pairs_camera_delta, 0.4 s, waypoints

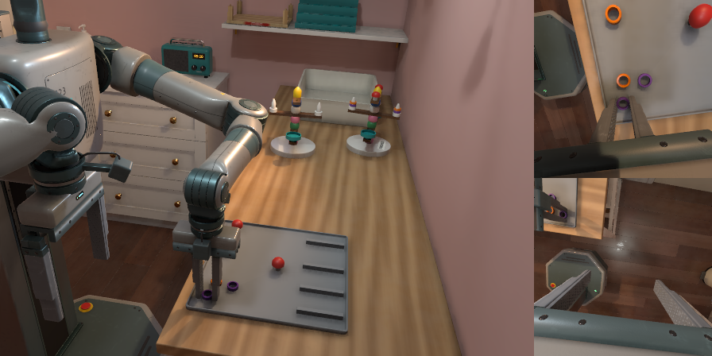R -287 155 684, -5 88 47, -16 46 -88, 128. L -129 248 971, -5 88 47, 99 12 -12, 25. Base. Camera 698, 5 -88 -47

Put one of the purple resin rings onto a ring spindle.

R: position x=+0 y=+0 z=+0 rotation rx=-0.1 ry=+0.0 rz=+0.0 | L: position x=+8 y=-49 z=+13 grip=-15 | base forward=+0 left=+0 turn_left=+0.0
